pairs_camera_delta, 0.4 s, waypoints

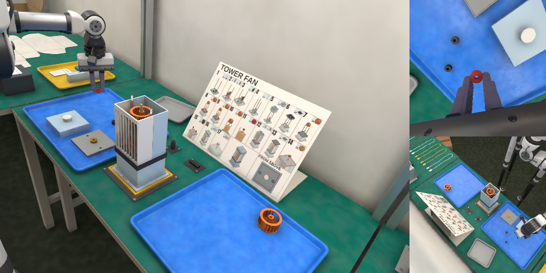R -381 -173 1030, -13 82 56, -90 14 -41, 17. Base. Camera 607, 13 -82 -56

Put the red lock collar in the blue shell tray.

position x=-15 y=+72 z=+55 rotation rx=-0.3 ry=+2.2 rz=+1.5 grip=-17 | base forward=+0 left=+0 turn_left=+0.0
